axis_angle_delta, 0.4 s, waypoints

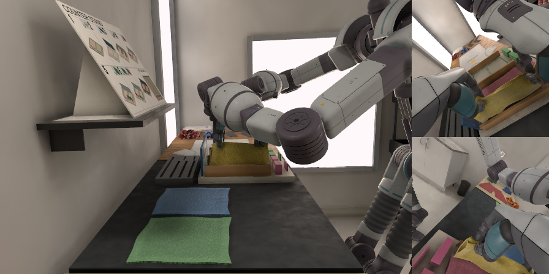R 473 -102 164, 0 1 -100, 0 100 1, 2, tips 22 41 152, 30 65 153, 6 60 154. L 639 -106 165, 1 0 -100, 0 100 0, 0, tips 23 -54 151, 30 -78 153, 5 -71 155. Base. Camera 597 1208 434, 7 -98 -18, -100 -7 -4

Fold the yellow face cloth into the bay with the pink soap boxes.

right position: 0.0 -0.1 0.1; rotation: 0.99 -0.11 -0.07 0.5; gripper: 0.0; thumb: 0.1 1.3 -0.3; index: 0.0 -0.6 -0.2; middle: 0.1 -0.5 -0.3
left position: 0.0 -0.1 0.1; rotation: 0.15 0.80 -0.58 0.7; gripper: 0.0; thumb: 0.1 -1.0 -0.4; index: 0.0 0.4 -0.1; middle: 0.1 0.7 -0.3
base: 0.0 0.1 0.0
